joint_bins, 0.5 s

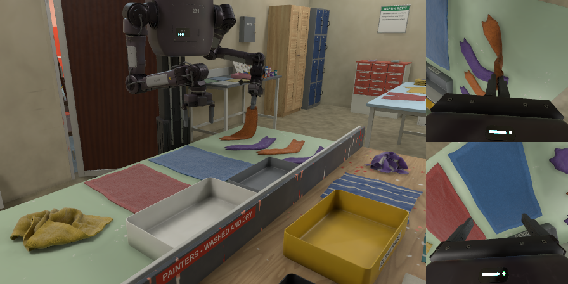R joints -7 4 -27 113 0 -105 27, 367 -75 211, 0 0 -100, 0 100 0, 110. L joints -57 7 58 113 -83 -18 74, 99 402 171, 26 -29 -92, -53 75 -39, 4. Torso joints 945. Base. Camera 1564 -671 562, -83 46 -31, 49 87 0

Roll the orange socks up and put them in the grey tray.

128 128 128 128 128 128 128 255 100 165 139 152 140 196 178 10 128 128 128 128
